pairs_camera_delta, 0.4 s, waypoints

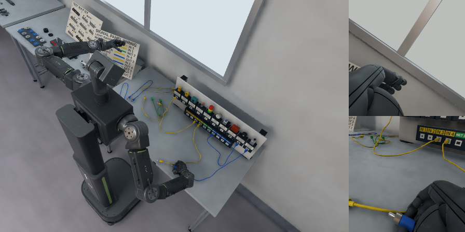R 0 336 1501, -62 24 74, 38 -74 55, 8, tips 16 22 90, 15 48 92, 5 37 62, -8 34 55, -18 33 50. L -361 -481 1569, 92 32 23, -12 78 -61, 81, tips 13 10 103, 18 -89 104, 3 -90 105, -11 -90 102, -24 -88 86. Base. Camera 1390, 13 -60 -79

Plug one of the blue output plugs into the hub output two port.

R: position x=-1 y=+1 z=+1 rotation rx=+0.2 ry=-0.2 rz=+0.2 grip=-4 thumb thumb_x=-1 thumb_y=+3 thumb_z=-1 index index_x=+1 index_y=-6 index_z=-2 middle middle_x=+0 middle_y=+0 middle_z=-1 ring ring_x=+0 ring_y=+0 ring_z=+0 little little_x=+0 little_y=+0 little_z=+0 | L: position x=+0 y=+0 z=+0 rotation rx=+0.1 ry=+0.0 rz=+0.0 thumb thumb_x=+0 thumb_y=+0 thumb_z=+0 | base forward=+0 left=+0 turn_left=+0.0
